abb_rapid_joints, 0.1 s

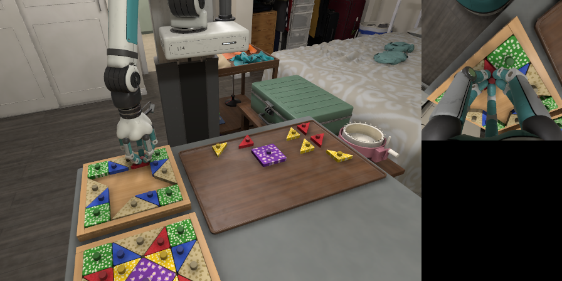R joints 31 43 113 0 24 -32, 465 -244 46, 0 0 -100, 100 2 0, 17, tips 0 -17 147, 16 -5 147, 10 13 147, -10 13 147, -15 -5 147. Torso joints 712. Base. Camera 1124 -172 537, -80 18 -58, 25 97 -4
MoveAbsJ [31.1,43.0,112.5,0.1,24.4,-32.2], vmax, fine, tool0;
g_MoveTo 16.7;
Set_thumb [0.0,-16.9,146.7];
Set_index [15.8,-4.8,147.4];
Set_middle [9.7,12.8,147.2];
Set_ring [-9.7,13.0,146.9];
Set_little [-14.9,-4.7,147.2];
Set_torso [711.7];
Set_base [0.0,0.0,0.0];

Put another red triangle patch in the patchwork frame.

g_MoveTo 21.1;
Set_thumb [0.0,-18.8,146.7];
Set_index [18.1,-5.3,147.6];
Set_middle [11.5,14.6,147.3];
Set_ring [-11.5,14.7,147.0];
Set_little [-17.3,-5.2,147.3];
